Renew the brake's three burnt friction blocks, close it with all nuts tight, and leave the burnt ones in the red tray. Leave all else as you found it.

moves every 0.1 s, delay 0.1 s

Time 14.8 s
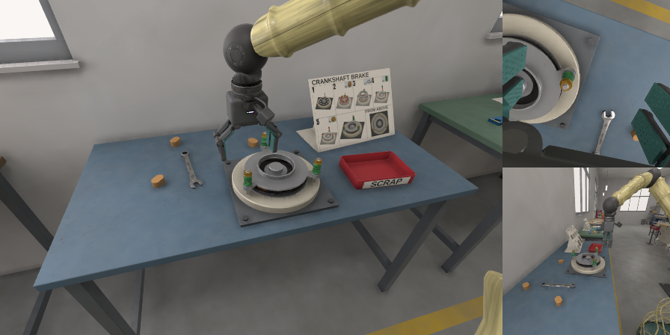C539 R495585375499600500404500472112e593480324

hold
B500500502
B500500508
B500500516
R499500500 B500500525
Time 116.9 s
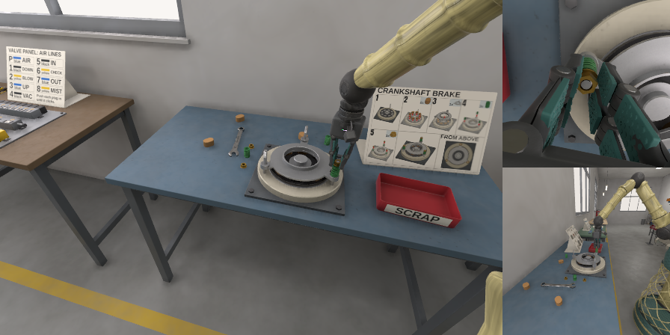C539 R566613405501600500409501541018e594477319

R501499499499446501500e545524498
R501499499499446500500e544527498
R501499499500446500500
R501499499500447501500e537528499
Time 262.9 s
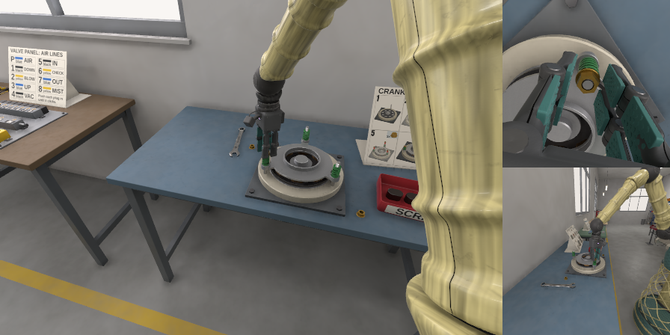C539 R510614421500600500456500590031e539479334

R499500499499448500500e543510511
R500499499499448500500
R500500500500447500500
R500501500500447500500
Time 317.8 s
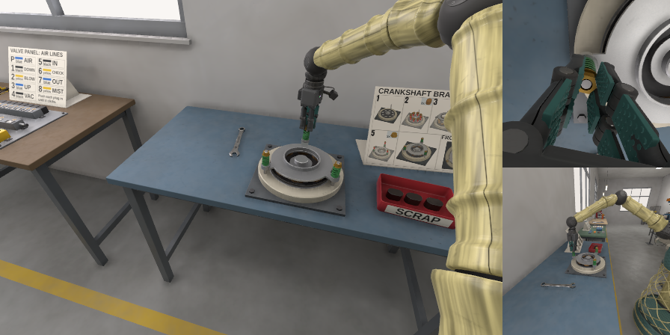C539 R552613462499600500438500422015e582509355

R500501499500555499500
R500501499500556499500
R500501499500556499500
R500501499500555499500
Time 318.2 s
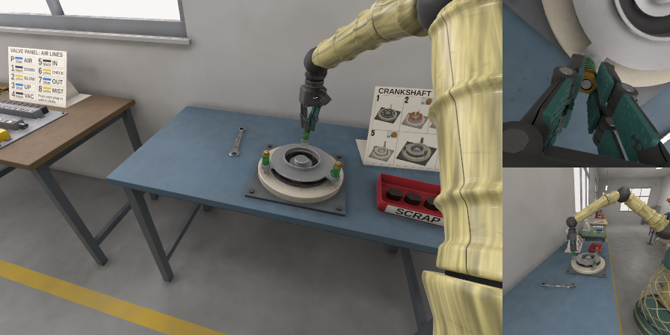C539 R552613462499600500400499493015e572505355

R500501499500555499500
R500501499500555499500e471495499
R500501499500555499500
R501501499500555499500
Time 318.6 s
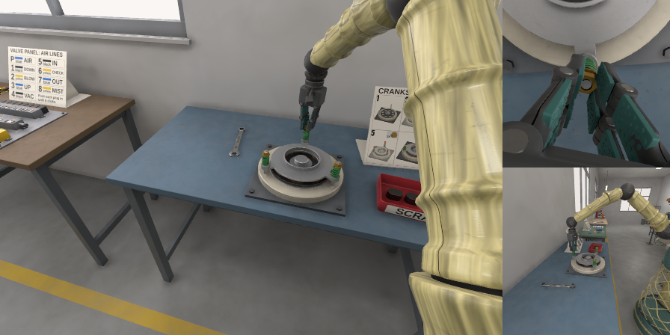C539 R552614462499600500427500568015e559502355

R501501499500555499500
R500501499500555499500
R500501498500556499500
R500501498500555499500
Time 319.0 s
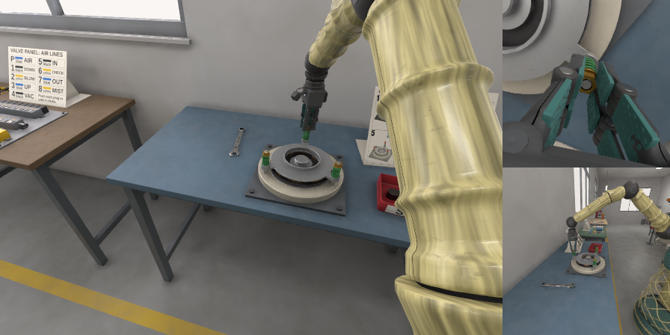C539 R552614462499600500500500600015e546502355

R501501498500555499500e470506501
R501501498500555499500
R501501498500555499500
R500501498500555499500
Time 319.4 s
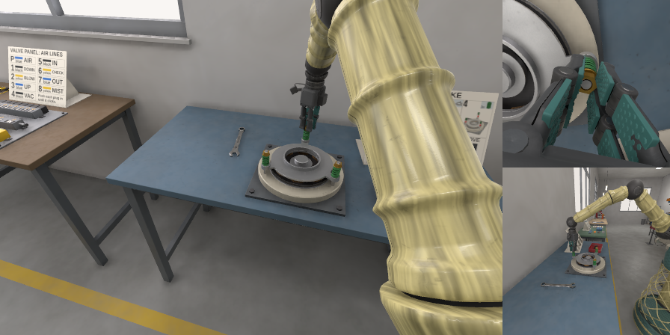C539 R552614462499600501574500568015e533504355

R500501498500556499500
R501501498499553499500e468516502
R501501498499539499500e469518503
R501501498499523499500e468521503
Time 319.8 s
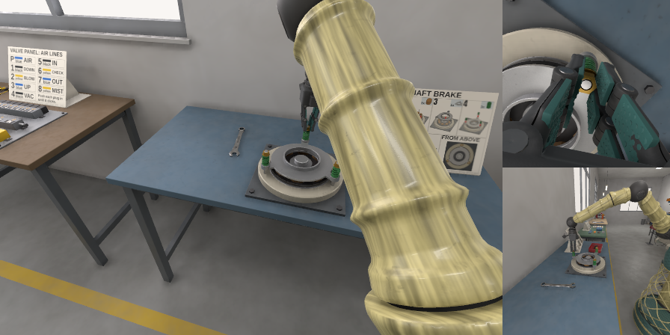C539 R552614462499600501600501493015e520509356

R501501498499516499500e459532504
R501501498499515499516e448548505
R500500498500511498500e458543504
hold
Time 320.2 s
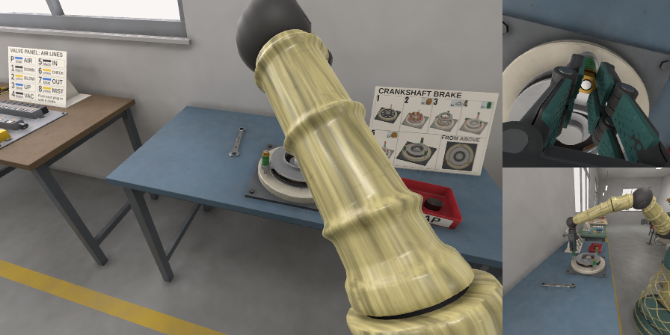C539 R552614461498600500593502463015e504522357

hold
hold
R499501500
hold
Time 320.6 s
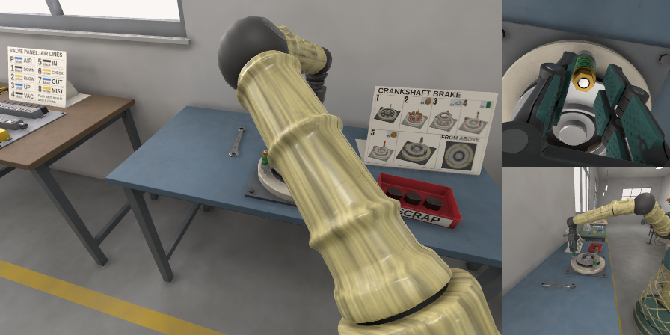C539 R552614461500600500592500460031e499527358

hold
hold
R500500500499485500500
R499500500499469500500e506493500
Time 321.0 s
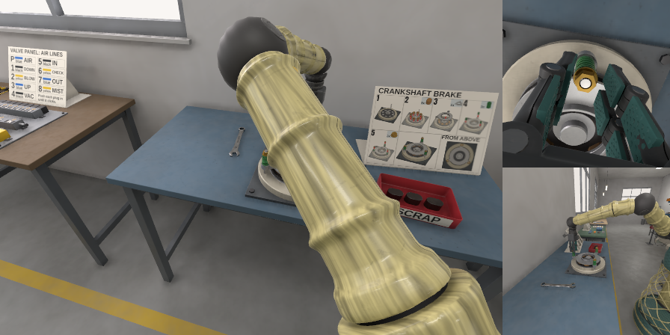C539 R552614461500600500592500460031e499527358

R500499500500457500500
R500499500500449501500e512486498
R500498499500446501500
R500499500500445500500
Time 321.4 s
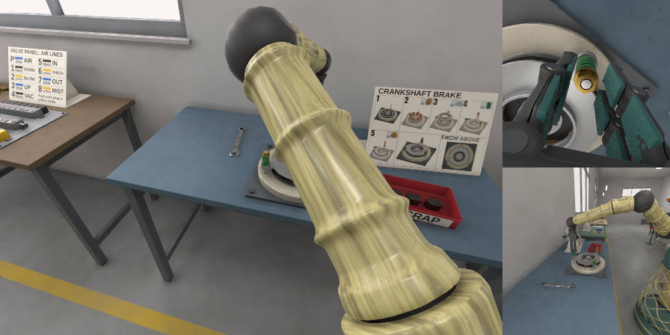C539 R552614461500600500598500519031e503523357

R500498500500444500500
R500499500499444500500e517486499
R500499500499445500500
R499500500500445500500
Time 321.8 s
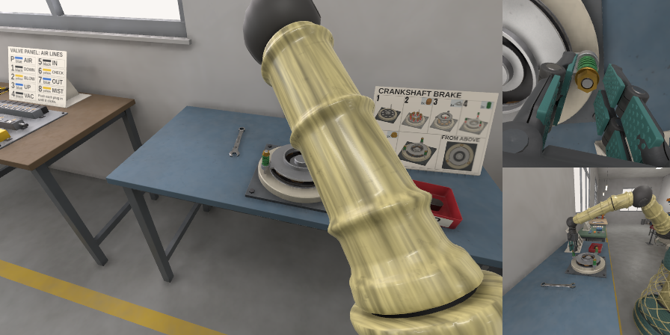C539 R552614461500600500553500585031e510516357

R500499500500445501500
R500499499500444501500e523487498
R500499500499444500500
R500500500499445500500
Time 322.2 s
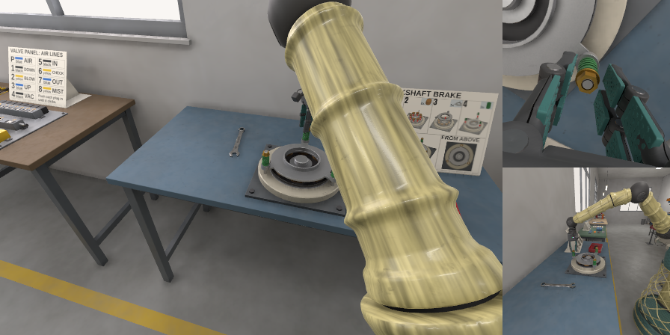C539 R552614462500600500473500596031e519509356

R500499500500445500500
R500499499500445500500
R499499500500445500500
R499499500499445501500
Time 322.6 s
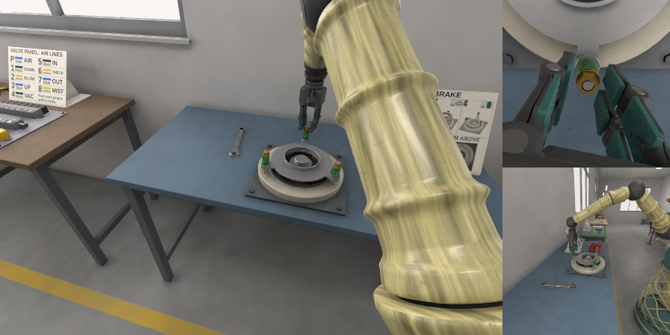C539 R552614462500600500411500545031e531504355

R500500500499444501500e529494499
R501499500500445500500
R500499500500445500500
R499499499499445500500
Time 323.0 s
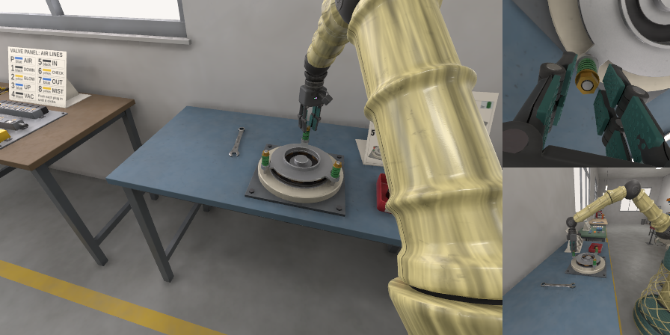C539 R552614462500600500407500464031e543502355

R500500500499445501500
R500500500500445501500
R500500500500444500500
R499499499500444500500
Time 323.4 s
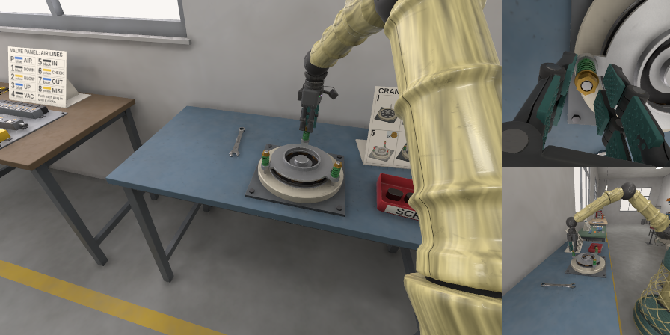C539 R552614462500600500463500407031e557502355

R499499499499445501500
R500500500499445501500
R500501500500445500500
R499500500500446500500
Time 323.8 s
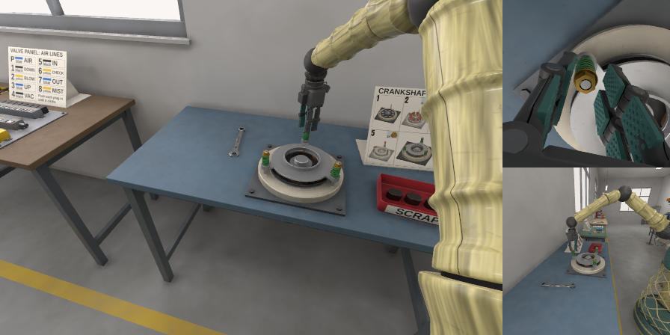C539 R552614462500600500544500410031e571505355

R499499500500453501500
R500499500500463501500
R500500499500479500500
hold
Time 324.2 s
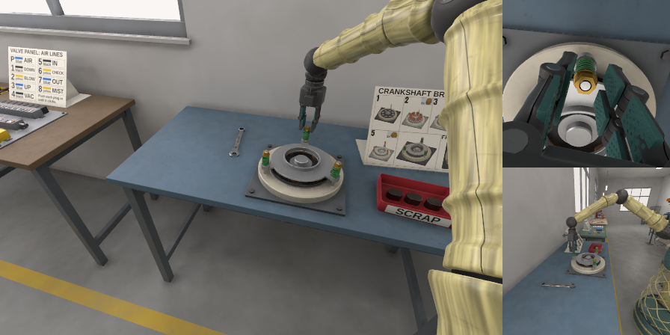C539 R552614462500600500591500460031e581509355

hold
R499499500500501500469
R500499500
hold
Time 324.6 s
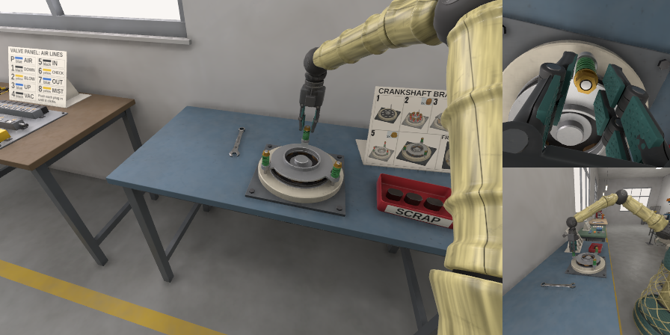C539 R552614462500600500594500465026e581509355

R501499500500500500500
R501499500500502500500
R500499500500514500500
R500499500500529500500
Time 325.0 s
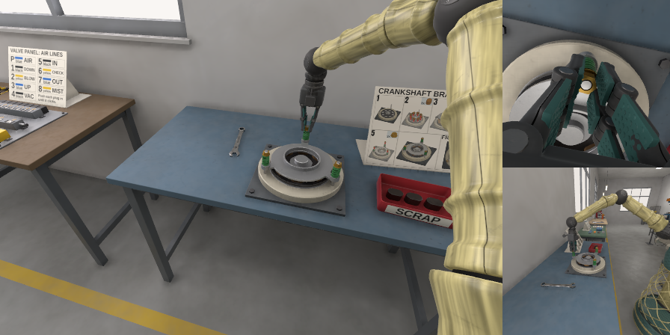C539 R552614462500600500593500464015e581509355

R500499500500543499500e476490499
R500499500501552499500
R500499500501555499500
R501499500500556499500
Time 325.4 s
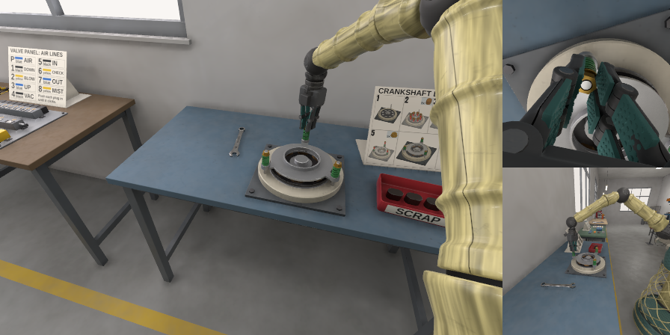C539 R552614462499600500559500419015e573505355

R501499500500556499500
R500499500500556498500
R500499500500555498500
R500499500500555499500
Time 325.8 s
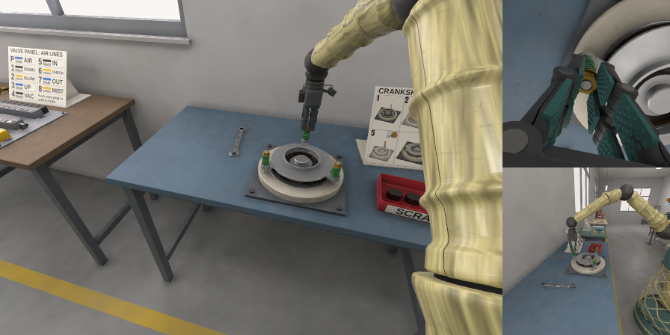C539 R552614462499600500479500402015e561502355

R501499500500556499500e463498500
R501499500500556498500
R500499500500555498500
R500499500500555498500
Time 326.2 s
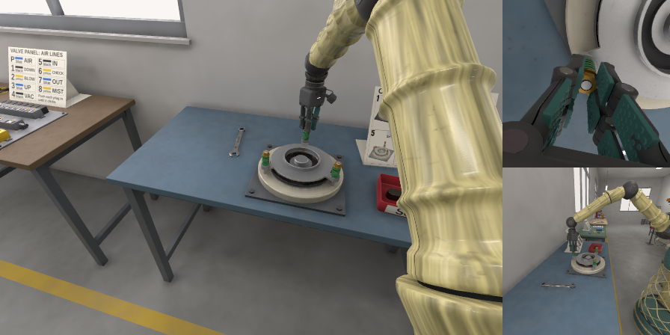C539 R552614462499600500413499450015e547502355

R501499499501555499500
R501499499501555499500
R501499500500556498500
R500499500500556498500
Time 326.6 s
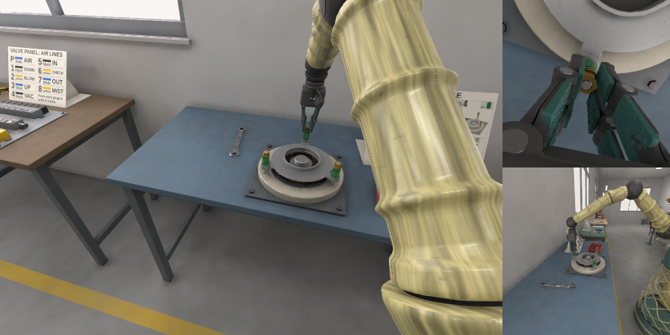C539 R552614462499600500404499529015e535504355

R500499500500556499500e467513501
R500499499500556499500
R500499499500555499500
R500499499500555499500
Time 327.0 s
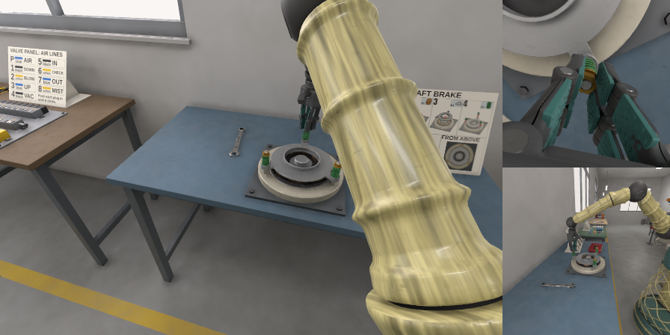C539 R552614462499600500458500591015e522509356

R500499499500555499500
R500499499500555499500
R500499499500555499500e476518502
R500499499500556499500
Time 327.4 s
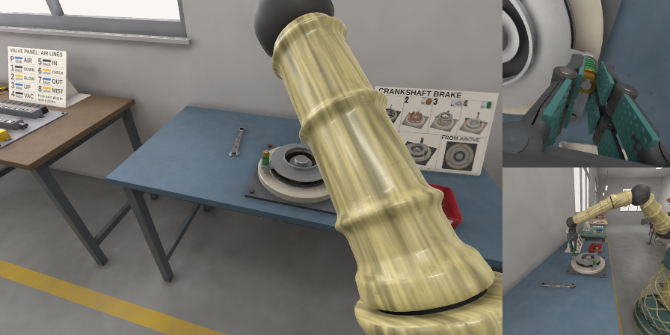C539 R552615462499600500538500593015e513514356

R500499499500556498500
R500500499500556498500
R500500499500556499500e483518502
R500500499500554499500
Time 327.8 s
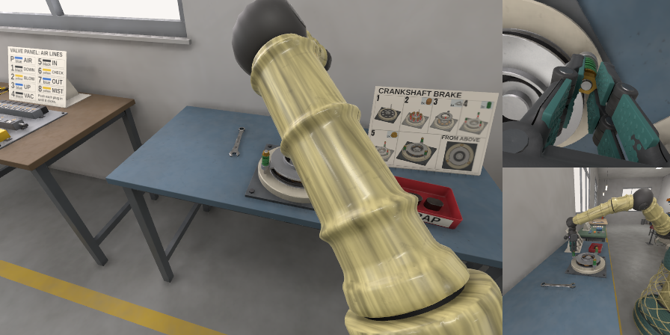C539 R552615462500600500594500534015e504521357

R500500499500546499500
R500500499500537499516
R500500499500521499500
R500500499500507499500
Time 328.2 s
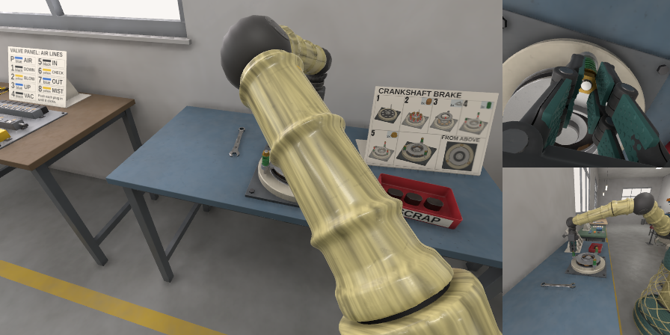C539 R552615462500600500594500466016e500527358

R500500500500501500500
R500500500
hold
hold
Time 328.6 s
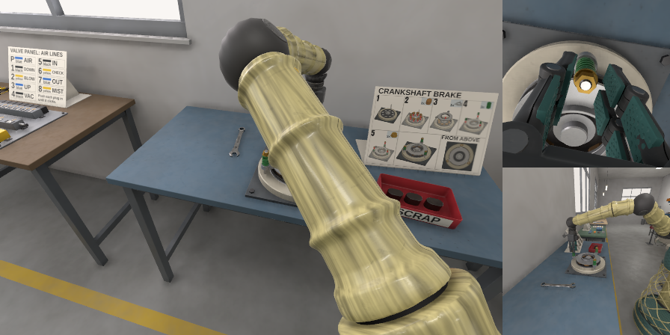C539 R552615462500600500592500460031e499527358

hold
R500499499500487500500e500499499
R500499500500472500500
R500499500500460500500
R500499500500452500500
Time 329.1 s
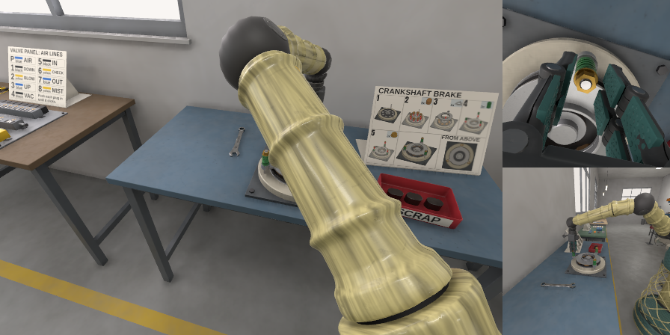C539 R552615462500600500598500479031e500526358

R500499499500449500500e511487499
R500499500500448500500
R499500500499448500500
R499499500499447500500
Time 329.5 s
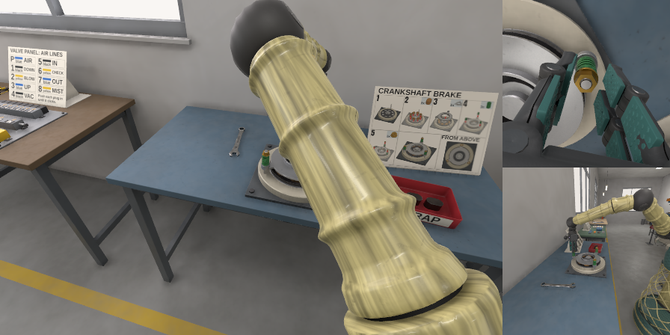C539 R552615462500600500586500551031e505520357

R500499499500447500500e517486500
R500498500500448501500
R500499500500448501500
R500499500500448500500
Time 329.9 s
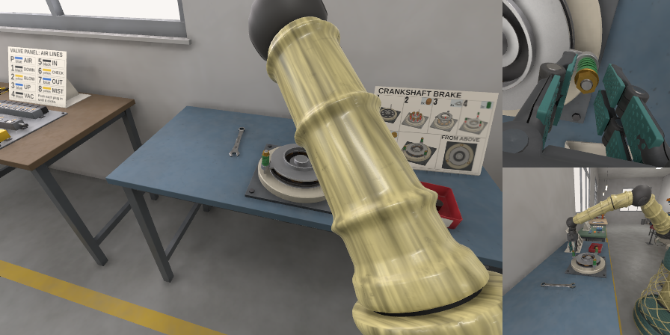C539 R552615462500600500525500597031e513514357

R500500499499447500500e520488498
R499499500499447500500
R500499500500448500500
R501499500500448500500
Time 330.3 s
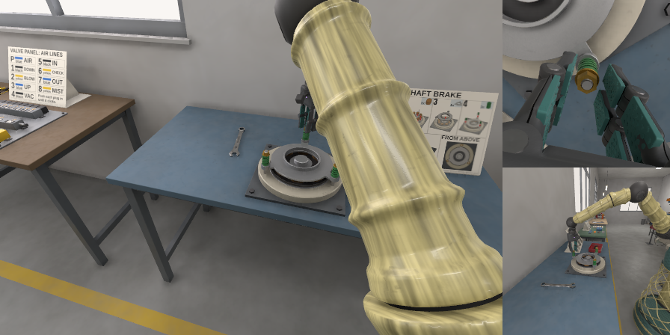C539 R552615462500600500448500586031e522508356

R500499499500448500500
R499500499499448501500
R499499500499448501500e526494500
R500500500500447500500
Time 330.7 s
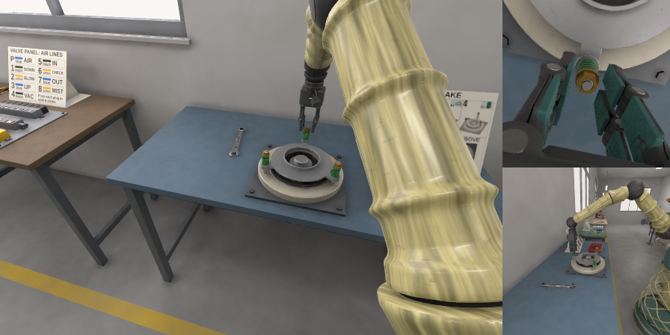C539 R552614462500600500403500525031e534504355

R500500500500448500500
R500499499499448500500
R500499500499448500500
R500500500500447501500
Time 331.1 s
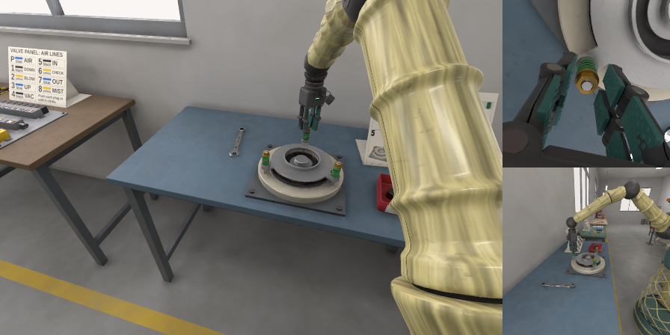C539 R552614462500600500414500449031e546502355

R499499500500447501500
R499499499500448500500
R499499499500448500500
R499500499499448500500
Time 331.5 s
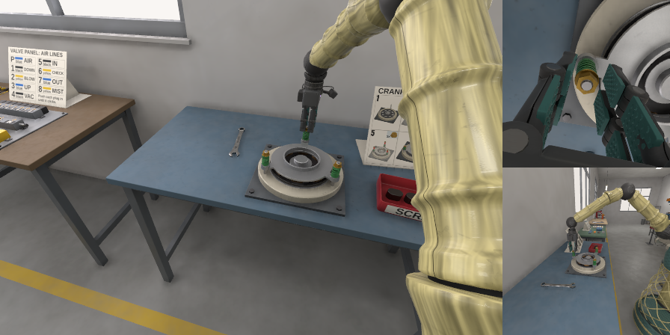C539 R552614462500600500476500403031e559502355

R500500500499448501500
R500500500499448501500e525508501
R500500500500447500500
R499499499500449500500
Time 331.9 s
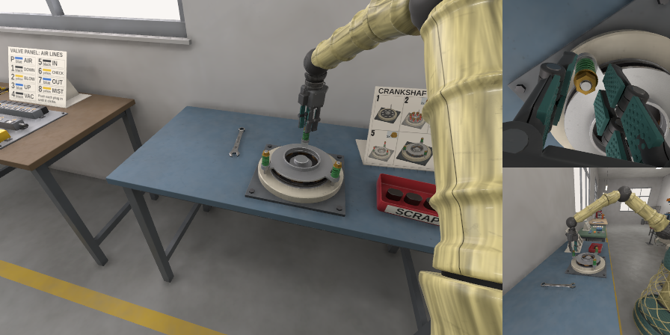C539 R552614462500600500552500414031e571505355

R499499499500457501500
R500500500500467501500
R500500500500481500500
hold
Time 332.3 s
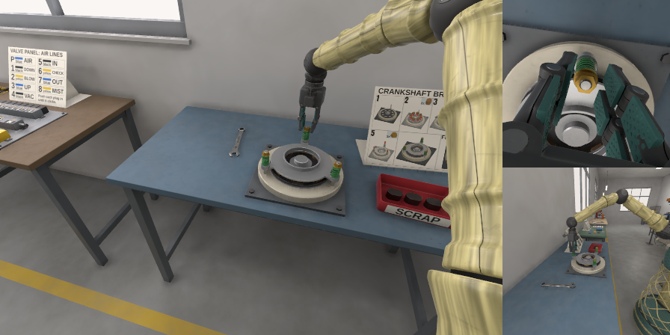C539 R552614462500600500593500463031e580508355

hold
R500499499500500500469
R500500500
hold
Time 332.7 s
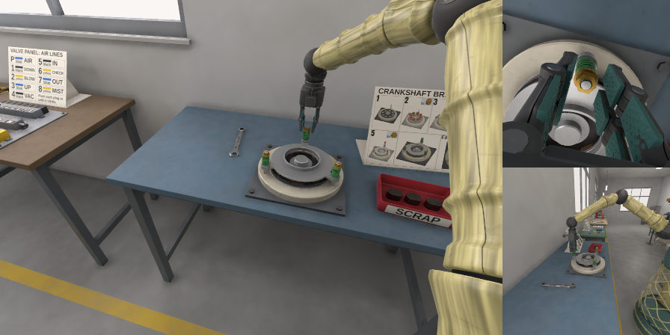C539 R552614462500600500595500469025e581509355

hold
R500500500500503500500
R500500500500514500500
R500500500500527500500
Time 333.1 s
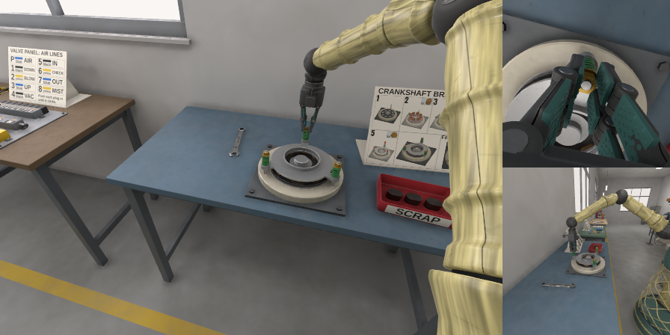C539 R551614462500600500594500467015e580509355

R500500500500540499500
R500500500500548499500
R500500500500553499500
R500500500500553499500
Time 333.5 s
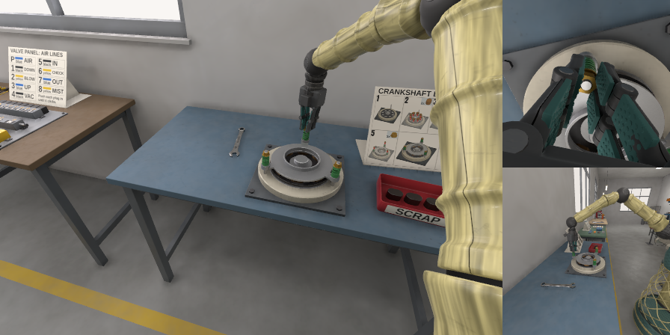C539 R552614462499600500564500423015e574506355

R500500500500554499500
R500500500500553498500
R500500500500553498500
R500500500500553499500
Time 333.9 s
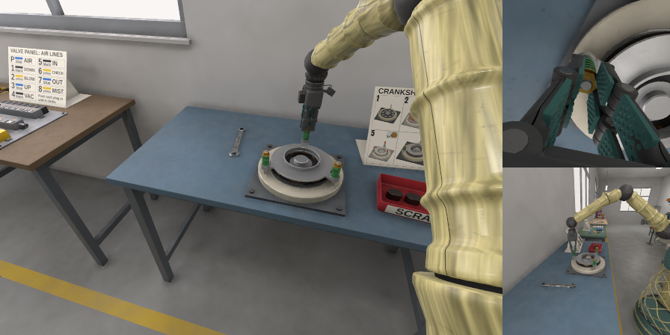C539 R552614462499600500489500401015e562503355

R500500500501554499500e465498500
R500500500501554499500
R500500500500553498500
R500499500500553498500
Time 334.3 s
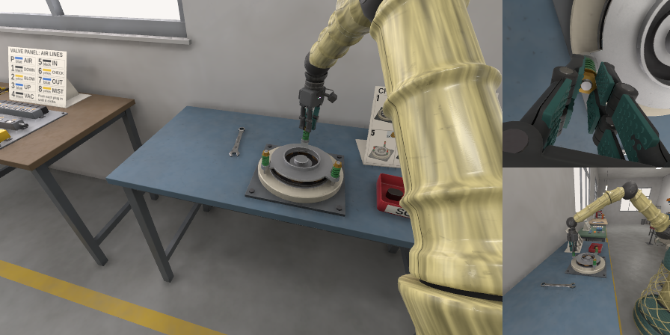C539 R552614462499600500421499439015e549502355

R500499499500553499500
R500499499500553499500
R500499499500554499500
R500499499500553499500e467510501
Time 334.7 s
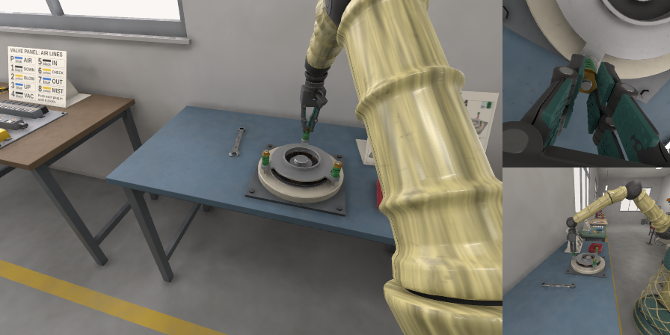C539 R552614462499600500401499514015e536503355

R500499499500553498500
R500499499500554498500
R500500499500554499500
R500500499500553499500
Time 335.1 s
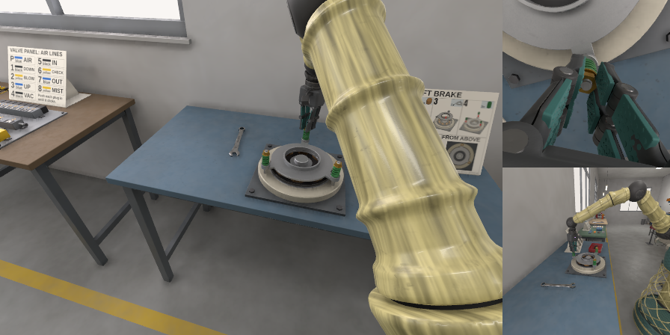C539 R552614462499600500441500581015e524507355

R500500499500553499500
R500500499500553499500
R500500499500553499500e475516501
R500500499500553499500
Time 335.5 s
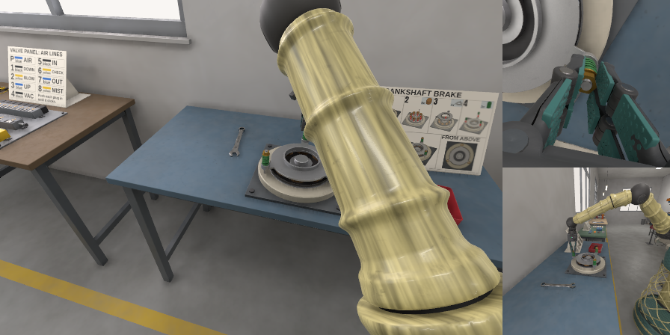C539 R552615462499600500516500599015e515513356

R500500499500553499500
R500500499500554499500
R500500499500554499500e481518501
R500500499500553499500
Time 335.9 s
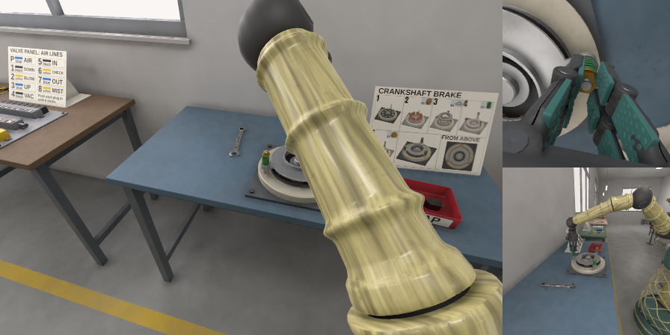C539 R552615462499600500582501558015e506519357

R499500499500545499500
R500500499500535499500
R500500499500520500500
R500500499500508500500
